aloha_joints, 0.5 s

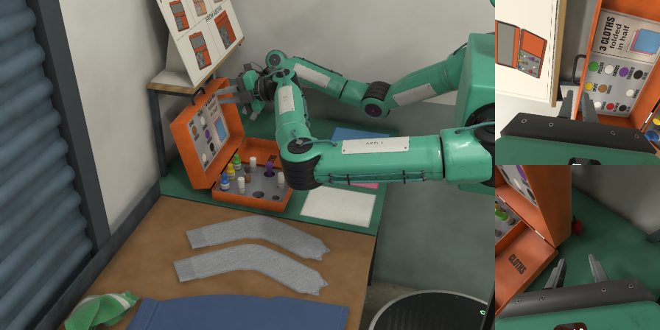R joints 49 20 -8 58 48 -85 -52, 807 -333 91, 37 44 -82, 76 -64 0, 45. L joints 79 7 -83 80 6 -74 -8, 799 -65 288, 96 1 -29, -29 0 -96, 18. Torso joints 630. Base. Camera 251 1264 999, 28 -78 -55, -95 -32 -3
[1.373, 0.125, -1.452, 1.401, 0.106, -1.297, -0.148, 0.16, 0.858, 0.355, -0.133, 1.011, 0.834, -1.484, -0.904, 0.41, 0.630, 0.000, 0.000, 0.000]

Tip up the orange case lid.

[1.395, 0.023, -1.461, 1.210, 0.103, -1.195, -0.155, 0.16, 0.857, 0.355, -0.133, 1.013, 0.833, -1.485, -0.902, 0.41, 0.630, 0.000, 0.000, 0.000]
